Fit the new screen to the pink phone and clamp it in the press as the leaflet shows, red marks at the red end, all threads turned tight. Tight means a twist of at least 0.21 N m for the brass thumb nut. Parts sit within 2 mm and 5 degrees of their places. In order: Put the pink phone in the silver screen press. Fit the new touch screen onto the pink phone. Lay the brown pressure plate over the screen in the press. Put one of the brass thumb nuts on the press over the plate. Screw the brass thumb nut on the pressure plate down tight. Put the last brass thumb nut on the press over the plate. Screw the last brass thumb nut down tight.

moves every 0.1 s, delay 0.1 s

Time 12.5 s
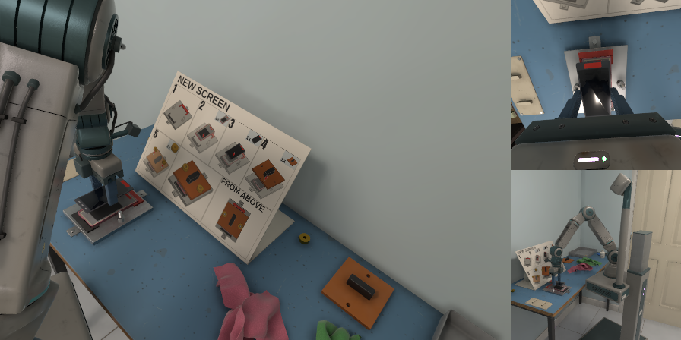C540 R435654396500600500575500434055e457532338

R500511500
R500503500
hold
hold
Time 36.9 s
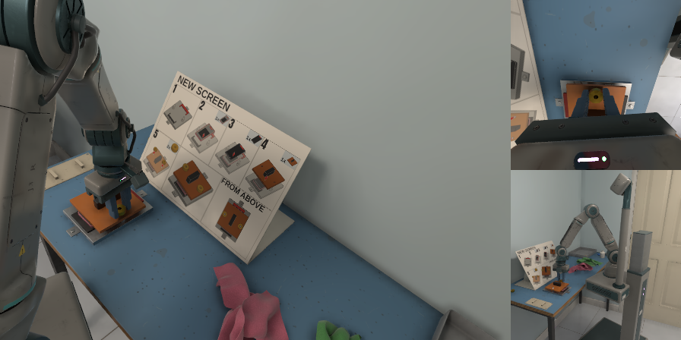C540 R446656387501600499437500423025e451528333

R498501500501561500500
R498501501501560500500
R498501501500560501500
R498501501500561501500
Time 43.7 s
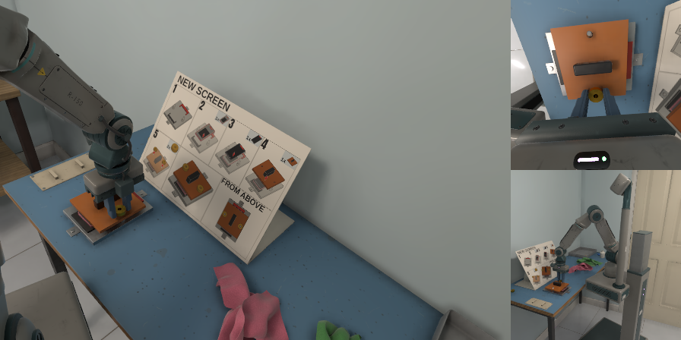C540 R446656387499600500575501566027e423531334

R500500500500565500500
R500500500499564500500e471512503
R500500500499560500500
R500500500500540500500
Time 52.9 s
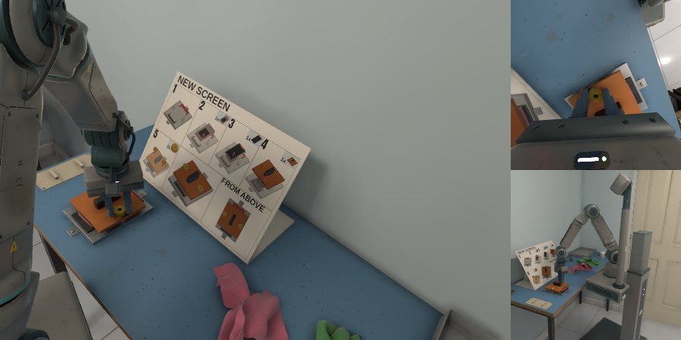C540 R446657387500600499404500473025e446528334

R500500500500564500500
R500500500500564500500e480501501
R500500500500565500500
R500500500500565500500
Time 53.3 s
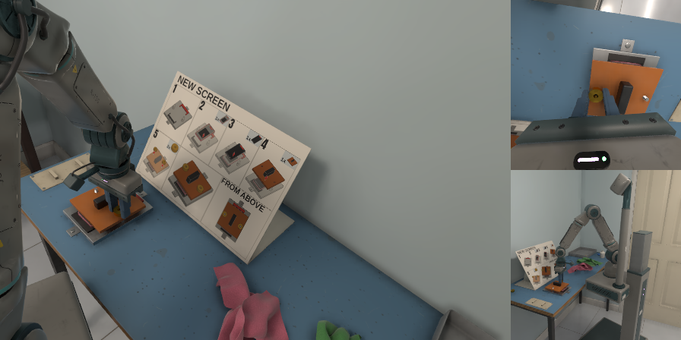C540 R446657387500600499419501558025e439528334

R500500500501564500500
R500500500501564500500
R500500500500564500500
R500500500500565500500e477505502
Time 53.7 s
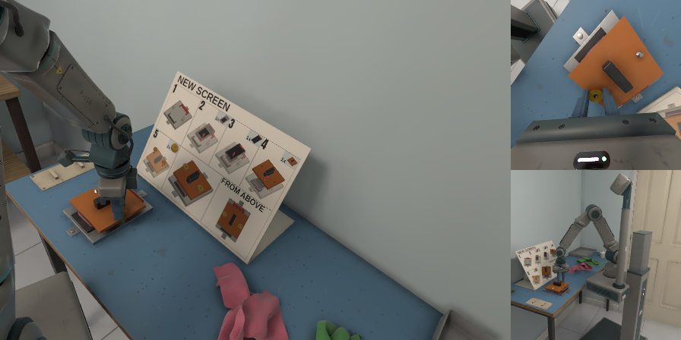C540 R446657387500600499495501600025e432529334

R500500500500565500500
R500500500500564500500
R500500500500564500500
R500500500500564500500
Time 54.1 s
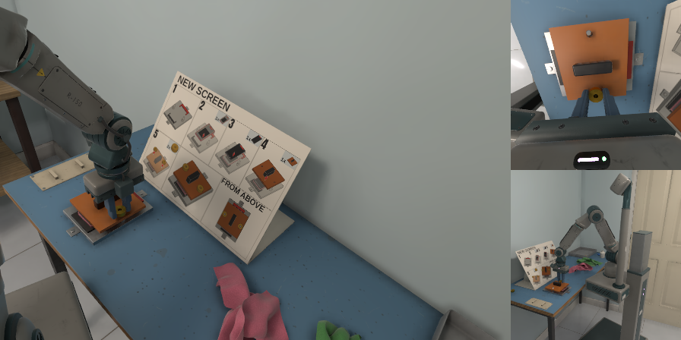C540 R446657387500600500575500566025e423531334

R500500500500564500500
R500500500500565500500e473512503
R500500500500561500500
R500500500500539500500
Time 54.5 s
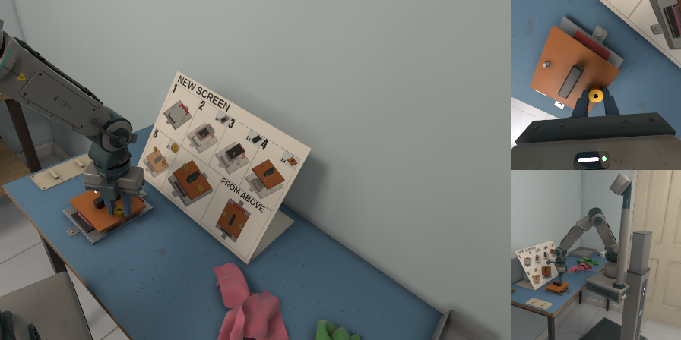C540 R446657387500600500598500482025e413534335

R500500500500516500500
hold
hold
R500500500500475500511
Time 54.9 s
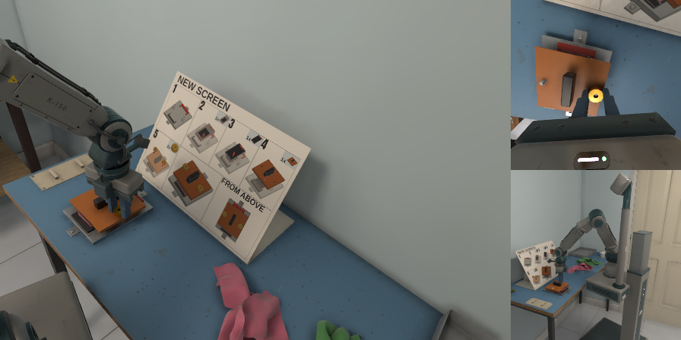C540 R446657387500600500591500459025e409537335

R500500500500450500500
R500500500500436500500
R501500500500435500500
R500499500501435500500
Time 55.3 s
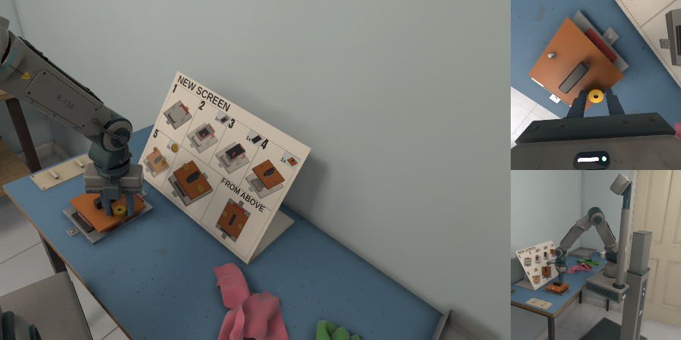C540 R446657387500600500597500524036e415534335

R500499500501436500500
R500500499500436500500
R500500500500436500500
R500500500500435500500e518496499
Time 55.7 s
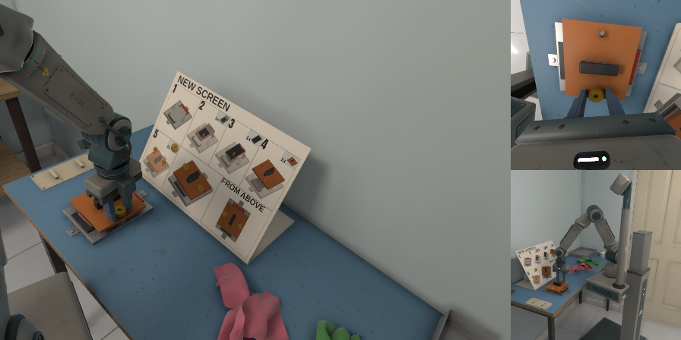C540 R446657387500600500542500591036e425530334

R500499500500435500500
R500500499500436500500
R501500500500436500500
R501500499500436500500
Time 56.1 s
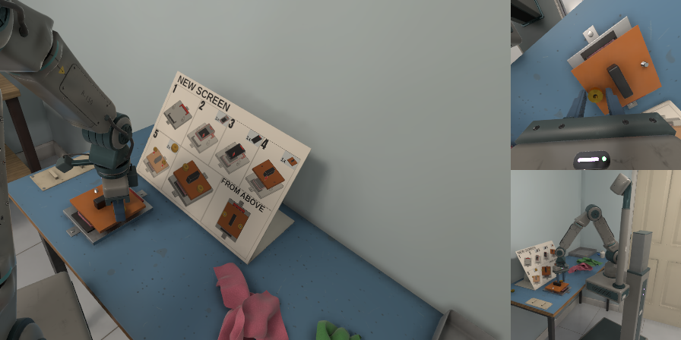C540 R446657387500600500455500589036e433529334

R500499500500436500500
R500500500500436500500
R500500500500436499500
R500500500500436499500
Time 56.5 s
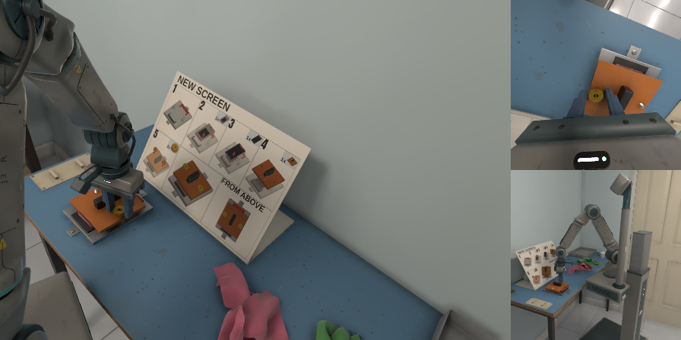C540 R446657387500600499402500520036e441528334

R500500500500435500500
R501500500500435500500
R500500500500436500500
R500500500500436500500
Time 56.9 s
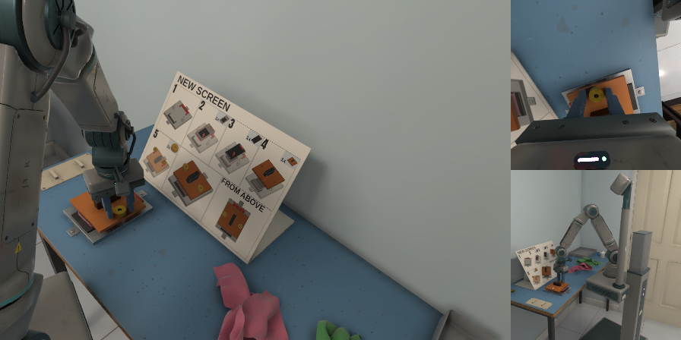C540 R446657387500600500423500436036e448528334

R500500499499436500500e516502500
R500500499500436499500
R499500500500444500500
R500500500500485500500
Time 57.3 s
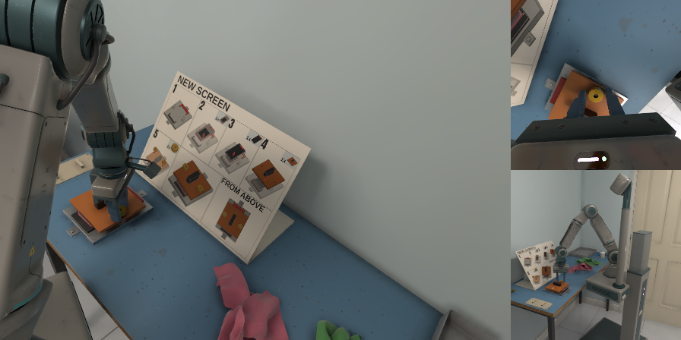C540 R445657387501600500502500400036e455529334

R501500500500531500483
R499500500500559500500
R500499500500565500500
R500499500501565500500
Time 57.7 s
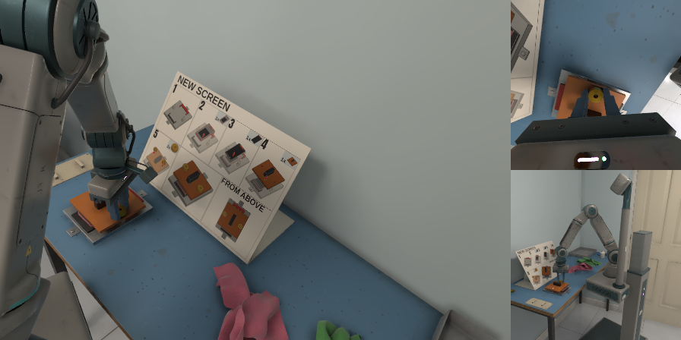C540 R446657387500600499462500408027e454529334

R500499500501565500500
R500499500500565500500
R500499500500565501490
R500499500500564500500e479500501
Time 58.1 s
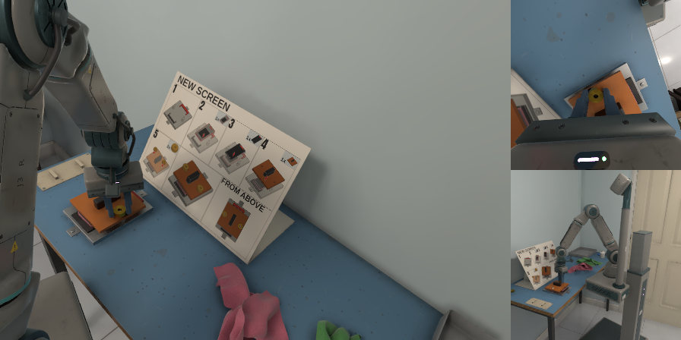C540 R446657387500600499404500473027e447528334

R500500500500564500500
R500500500500564500500
R500500500500565500500
R500500500500565500500
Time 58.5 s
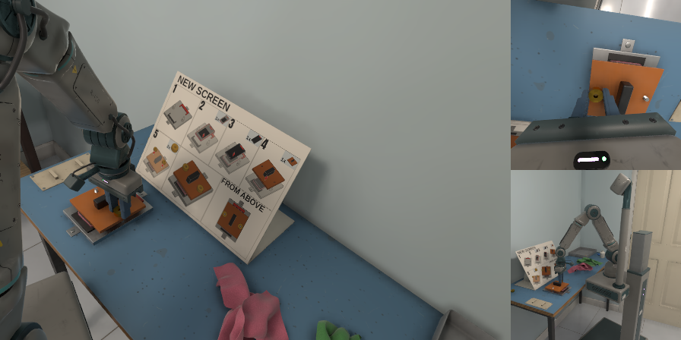C540 R446657387500600499419501558025e439528334

R500500500500564500500
R500500500500564500500
R500500500500564500500e478504501
R500500500500565500500
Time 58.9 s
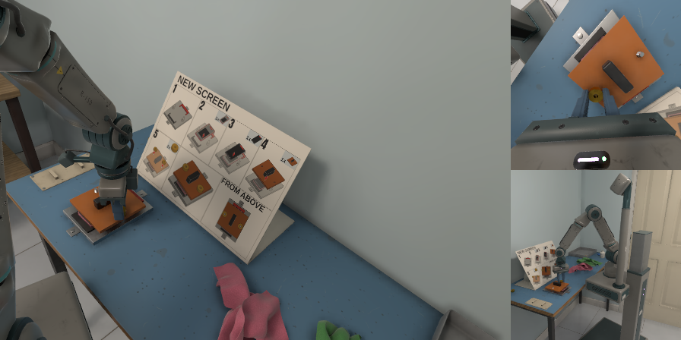C540 R446657387500600499495501600025e432529334

R500500500500564500500
R500500500500564500500
R500500500500564500500
R500500500500565500500
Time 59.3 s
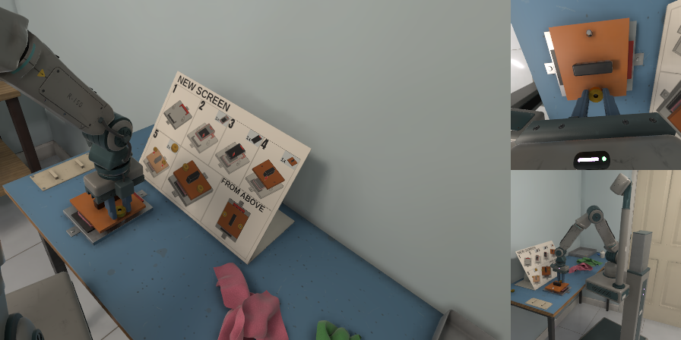C540 R446657387500600500575500566025e423531334

R500500500500565500500e473510503
R500500500500564500500
R500500501500560500500
R500500501500540500500
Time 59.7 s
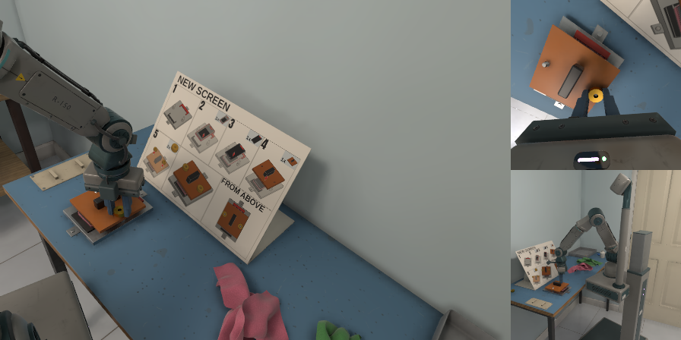C540 R446657387500600500599500483025e413535335

hold
hold
hold
R500500500500474500511
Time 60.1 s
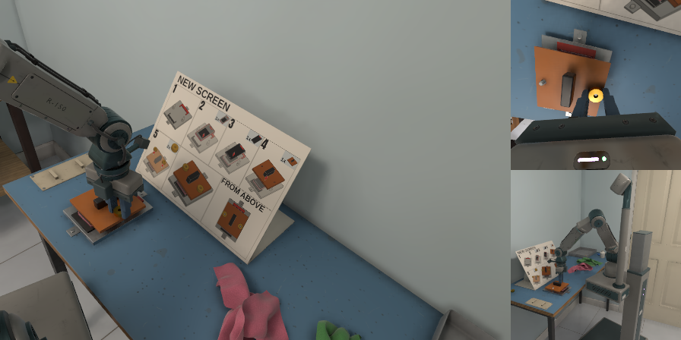C540 R446657387500600500591500459025e408537335

R500500500500450500500
R501500500500436500500
R501500500500435500500
R500500500500435500500
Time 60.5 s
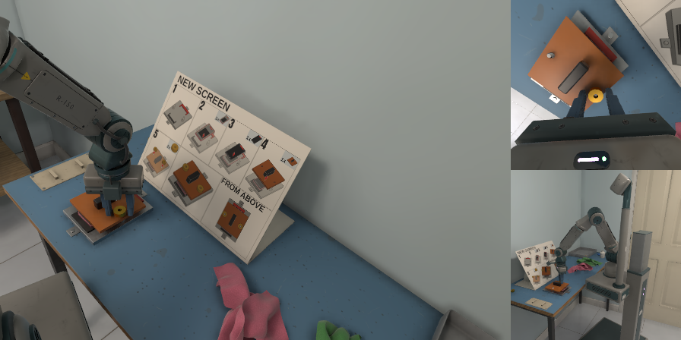C540 R446657387500600500597500523036e415534335

R500499500500435500500
R500499499500435500500
R500499500501436500500
R500500500500436500500e519496498
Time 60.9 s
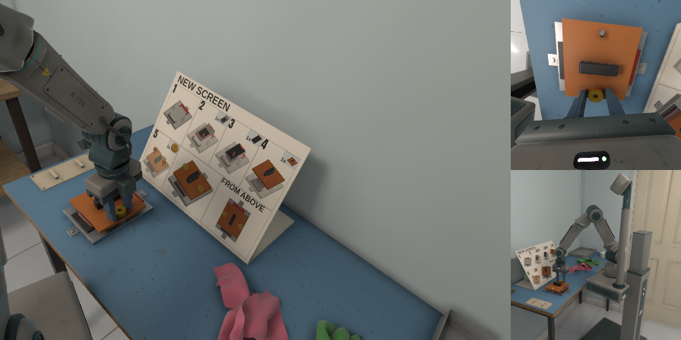C540 R446657387500600500541500591036e425530335

R500500500500436500500
R500500500500436500500
R500500499500436500500
R500500499500435500500
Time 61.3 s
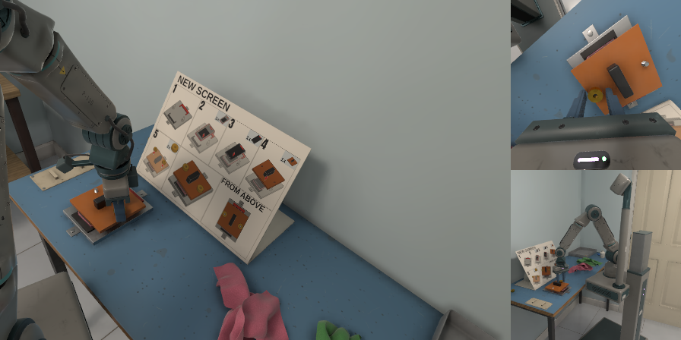C540 R446657387500600500455500589036e433529334

R500500500500435500500
R501500500500436500500
R501499500500436500500
R500500500500436499500
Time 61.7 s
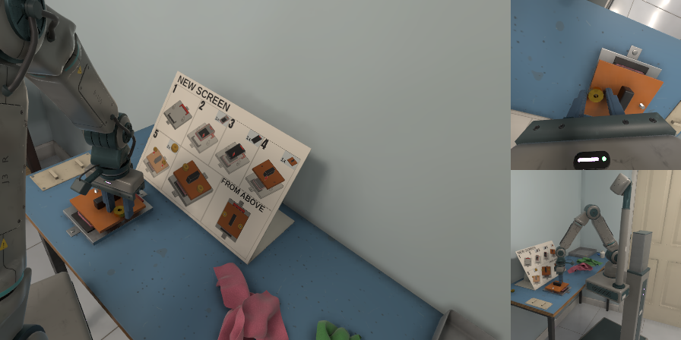C540 R446657387500600500402500520036e441528334

R500500500500436499500
R500500500500436500500e514501500
R500500500499436500500
R500500500500435500500
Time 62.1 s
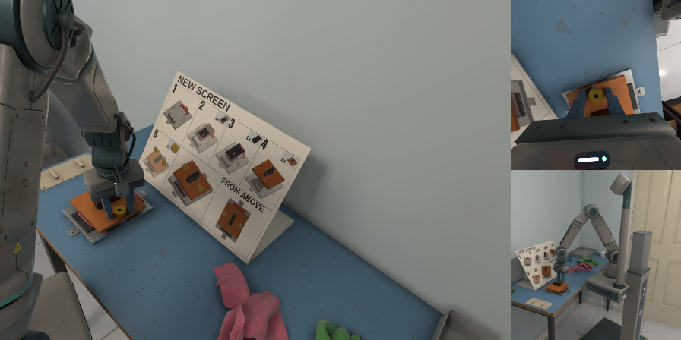C540 R446657387500600500423500436036e448528334

R500500499500435500500
R501500499500436500500
R500500500500444499500
R500500500500485500500
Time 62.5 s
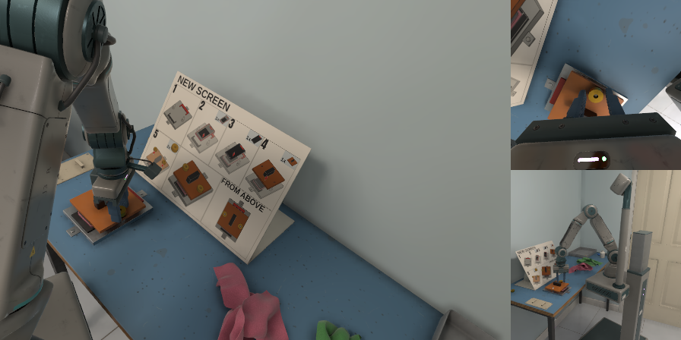C540 R446657387500600500502500400036e456529334

R500500500500531500483
R499500500500558500500
R499500500500564500500
R499500500501564500500
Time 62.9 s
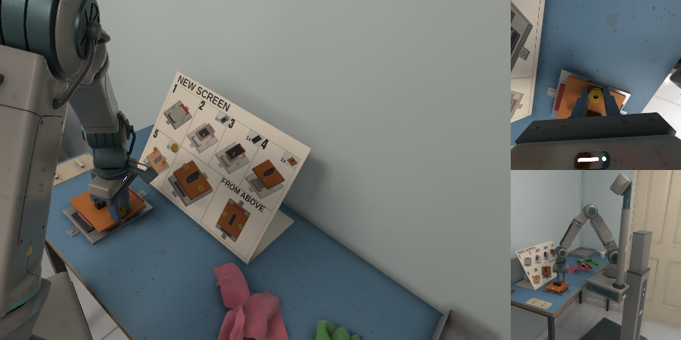C540 R446657387501600499463500407027e454529334

R499500501501564500500
R500499501501564500500
R500499501500564501490
R500499501500564501500e480500501
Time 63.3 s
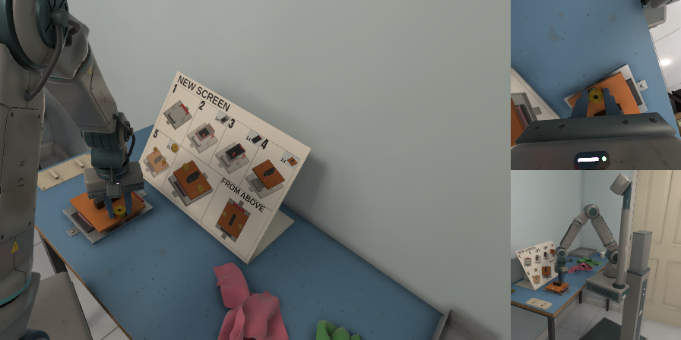C540 R446658387501600499405500470027e447528334

R500499501501564500500
R500500501501564500500
R500500501500564500500
R500500501500564500500
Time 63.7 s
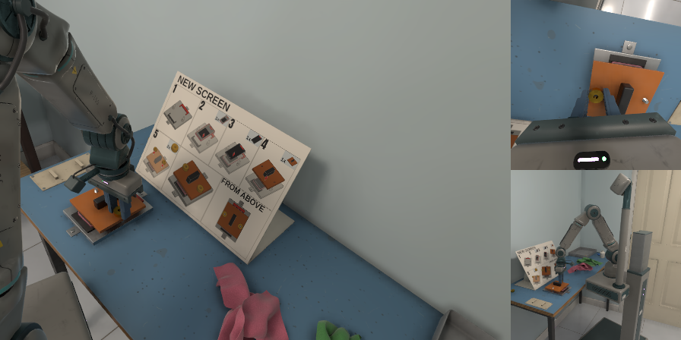C540 R446658387500600499417500555027e439528334

R501500501500564500500
R501500501500564500500
R501500501500564500500
R501500500500563500500
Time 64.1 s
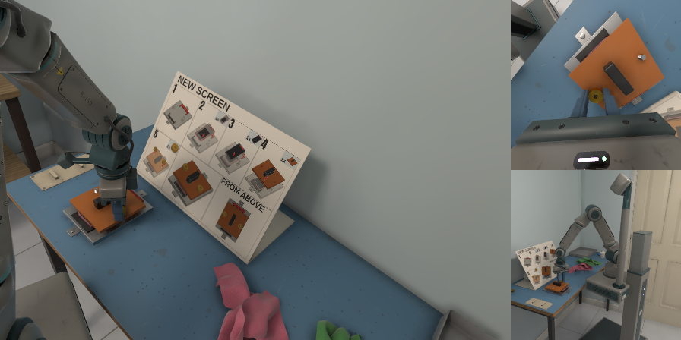C540 R446658387499600499490501600027e432529334

R501500500500563500500e476505501
R501500500500564500500
R501500500500564500500
R501500500499564500500
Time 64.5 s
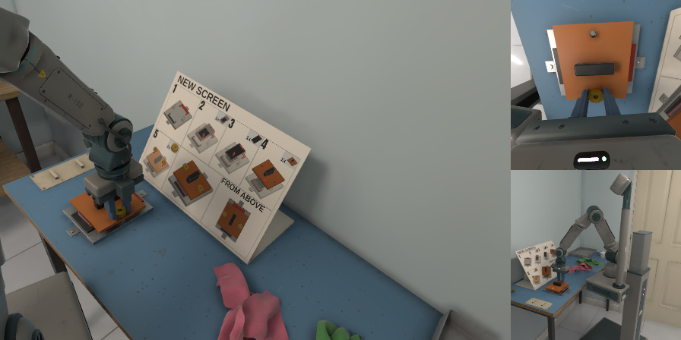C540 R446658387499600500571500570027e423531335

R501500499499563500500
R501500499499563500500
R500500499500560500500
R500500499500539500500
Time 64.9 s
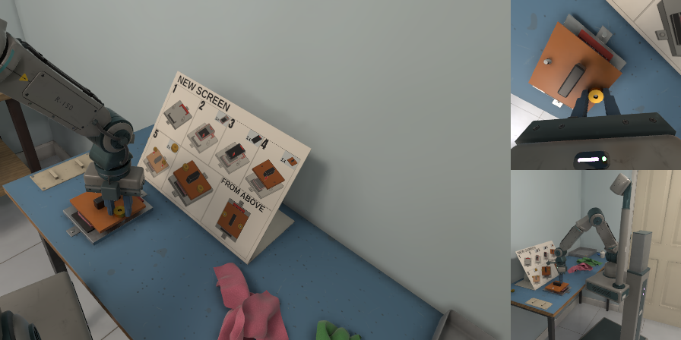C540 R446658387500600500599500490027e414534335

R500500499500516500500
hold
hold
R500500499499475500510
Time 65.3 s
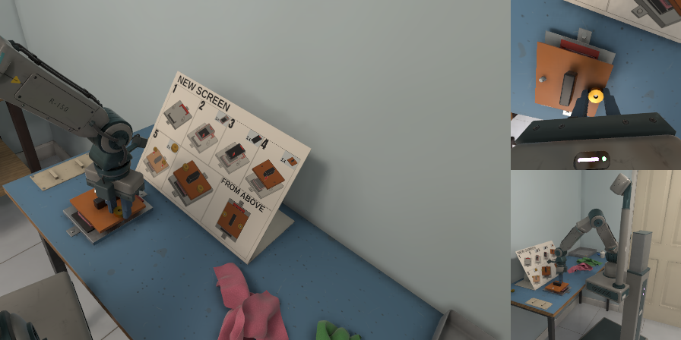C540 R446658387500600501594500466027e410536335

R500500499500450500509
R501499500500436500500
R500499500500436500500
R500500500500436500500
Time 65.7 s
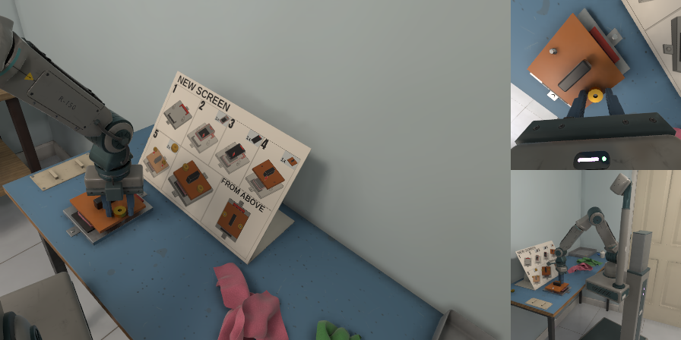C540 R446658387500600500595500531036e417533335

R500500500501436500500e520493498
R500500500501435500500
R500499500500435500500
R500499500500436500500
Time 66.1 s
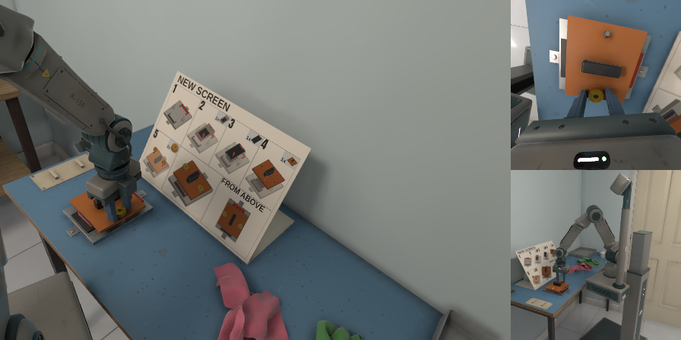C540 R446658387500600500534500594036e425531335

R500499500500436500500
R500500499500436500500
R500500500500436500500
R500500500500436500500
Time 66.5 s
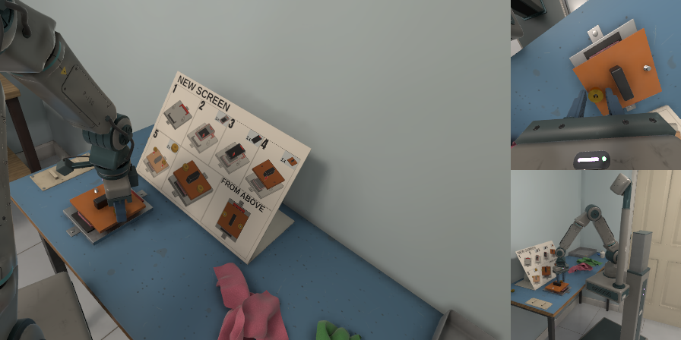C540 R446658387500600499448500586036e434529334

R500500500500435500500
R501500500500435500500
R501500500500444500500
R500500500500486500500
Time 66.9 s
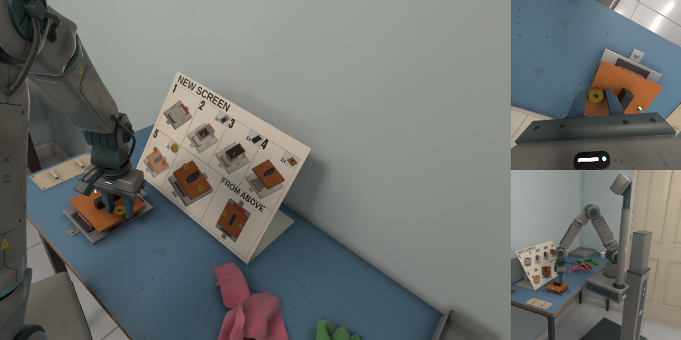C540 R446658387500600499401500513036e442528334

R499500500500532500484
R499500500500559500500
R500500499500565500500e478501501
R500500499500565500500
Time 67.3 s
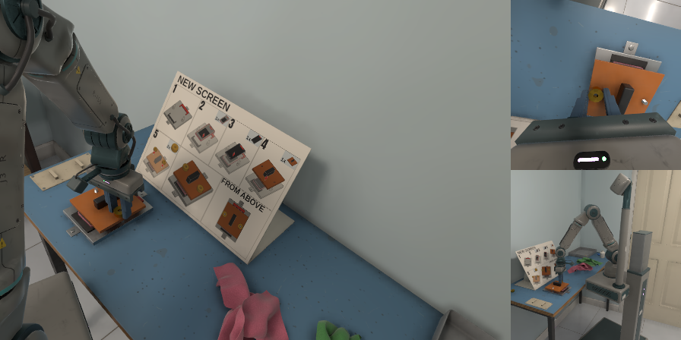C540 R446658387500600499414500552028e440528334

R500500500500565500500
R500500500500565500500
R500500500500561500500
R499500500500540500500
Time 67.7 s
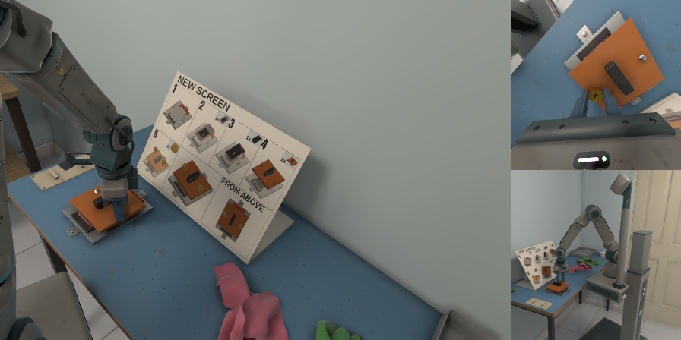C540 R446658387500600500487500599028e432529335

R500500500500517500500
R500500500500503500490
hold
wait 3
R501500500500521500500
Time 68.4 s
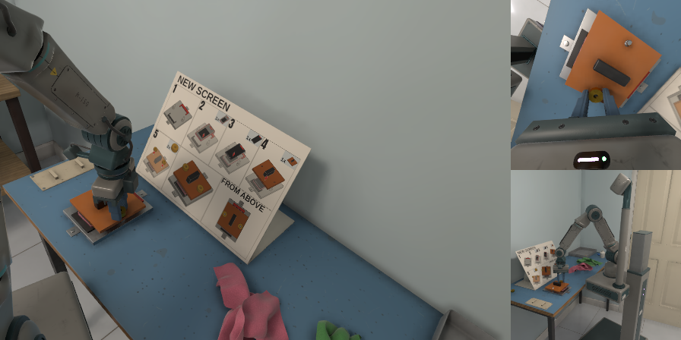C540 R446658387500600500512500599025e429530335

R501500500500539500500
R500500500500534500500
R500500500500516500490
R500500500500504500490
